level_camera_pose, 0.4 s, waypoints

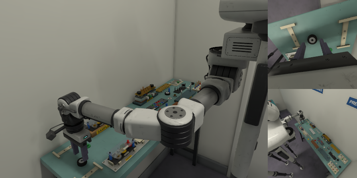R -232 502 563, 0 100 0, -78 0 63, 49. Base. Camera 1347, -2 39 92, 100 5 0
R442625391500600500422500563049 B500500500

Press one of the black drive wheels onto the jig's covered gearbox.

R442628391499600500422499563049
